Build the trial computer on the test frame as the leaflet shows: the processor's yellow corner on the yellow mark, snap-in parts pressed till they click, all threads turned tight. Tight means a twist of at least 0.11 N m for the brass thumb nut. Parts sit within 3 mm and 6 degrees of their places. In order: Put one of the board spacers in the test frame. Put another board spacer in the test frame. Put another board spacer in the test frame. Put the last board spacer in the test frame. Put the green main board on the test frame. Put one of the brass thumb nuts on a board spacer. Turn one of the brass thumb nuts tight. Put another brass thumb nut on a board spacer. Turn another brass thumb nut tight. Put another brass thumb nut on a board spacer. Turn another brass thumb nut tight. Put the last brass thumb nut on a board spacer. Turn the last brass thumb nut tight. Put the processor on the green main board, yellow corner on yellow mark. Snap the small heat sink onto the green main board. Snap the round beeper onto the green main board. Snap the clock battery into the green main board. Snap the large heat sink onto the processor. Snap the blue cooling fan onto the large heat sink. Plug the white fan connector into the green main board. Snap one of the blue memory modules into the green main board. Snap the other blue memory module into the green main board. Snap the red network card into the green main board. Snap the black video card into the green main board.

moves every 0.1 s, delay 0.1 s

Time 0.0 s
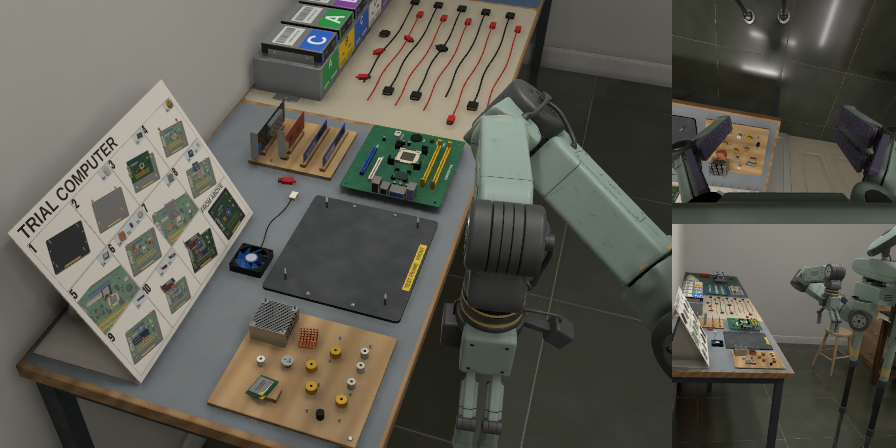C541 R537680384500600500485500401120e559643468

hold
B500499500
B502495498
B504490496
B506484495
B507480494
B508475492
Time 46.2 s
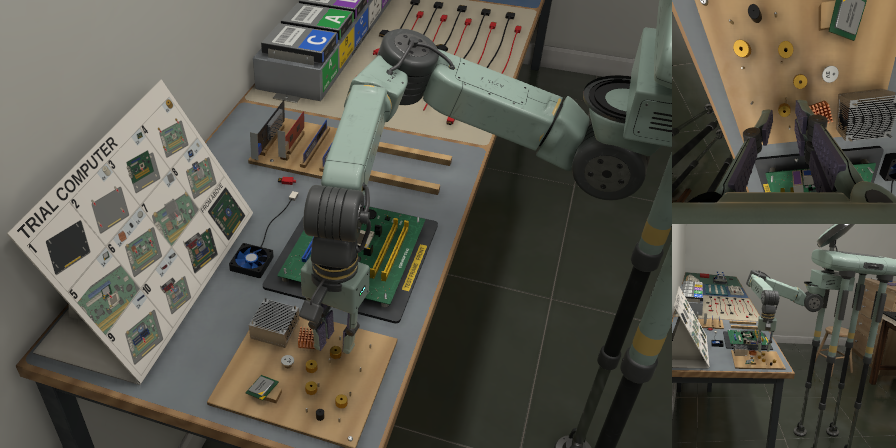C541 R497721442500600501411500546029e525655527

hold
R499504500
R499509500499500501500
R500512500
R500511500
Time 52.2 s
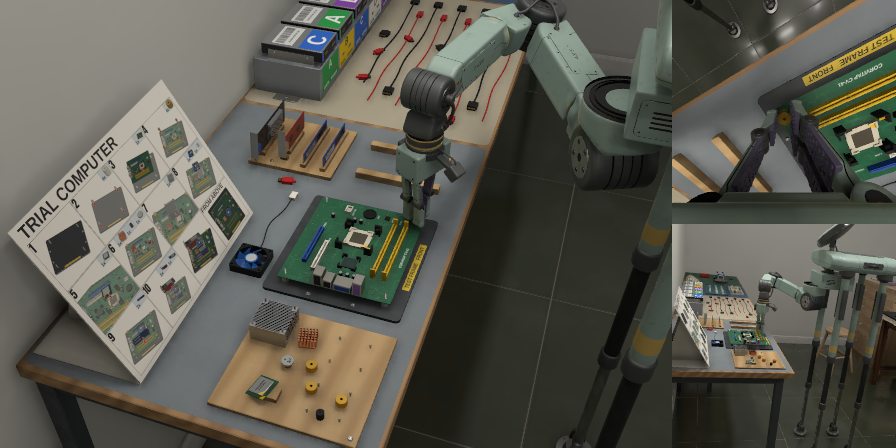C541 R534722517500600500414500448015e591663588

R499500499501557500500
R499500500500557500500
R499500500500557501500
R499500500501556501500
R499500500501557500500e502482495
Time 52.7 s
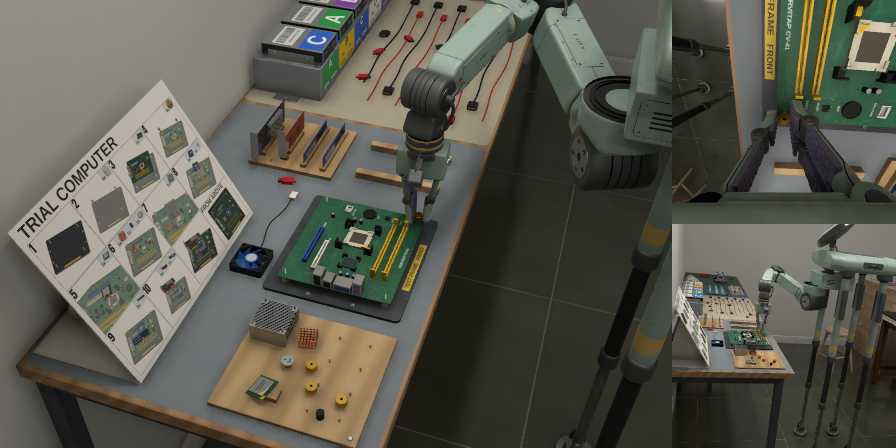C541 R534722517500600500411500546015e593652585

R499500500500557500500e500497499
R499500500500556501500
R499500500501555501500e498502500
R499500500501556500500e497502500
R499500500500556500500e499496498
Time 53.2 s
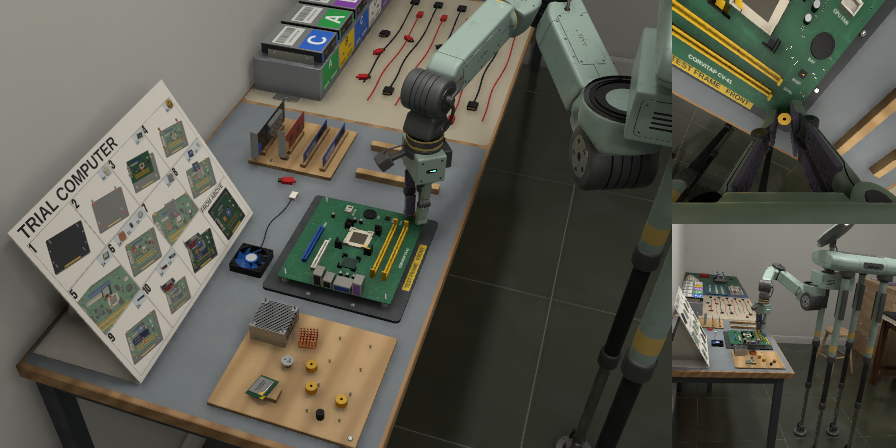C541 R534722517500600500494500600015e593651585

R499500500500556500500e499498499
R499500500501556500500e500496499
R499500500501555500500e498503501
R499500500501556500500e499500500
R499500500501557500500e499500501
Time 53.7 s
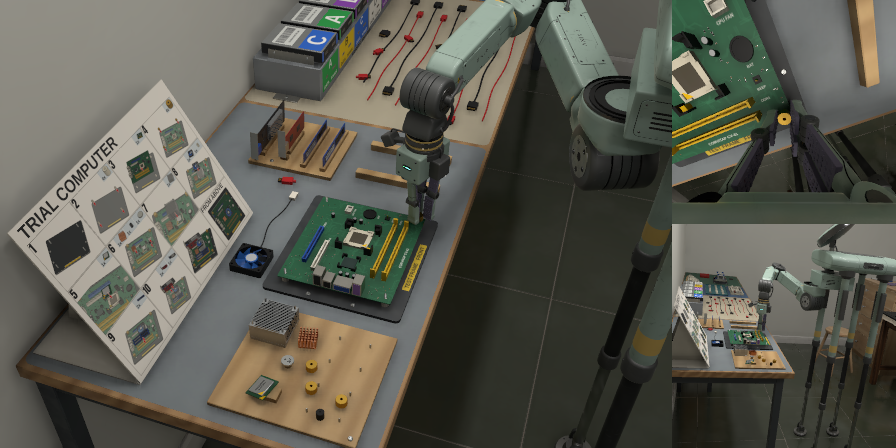C541 R534722517500600500581500558015e593650585

R499500500501557500500e499499500
R499500500500557500500
R499500500500553500500
R499500500500533500500e501488496
R499500500500512500500
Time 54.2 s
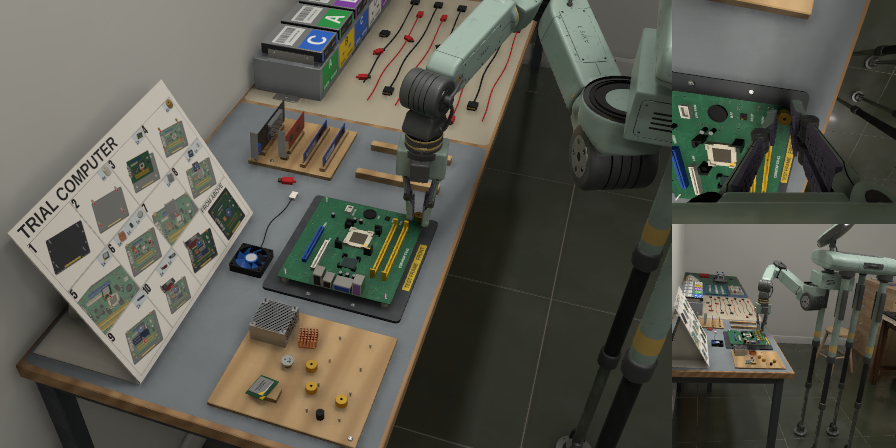C541 R534722517500600500596500472015e594646583

hold
hold
R499500500500500500510
R499500500500500500507
hold
